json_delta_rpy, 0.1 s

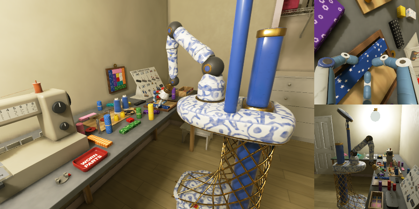R 494 -131 30, 60 0 -80, 38 -88 28, 37, tips 0 -30 134, 19 11 132, -23 16 135. Base. Camera -111 838 437, 50 -80 -34, -86 -52 -4

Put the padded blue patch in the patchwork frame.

{"arm": {"position": {"x": -0.2, "y": 2.3, "z": 0.1}, "grip": 0.15}}
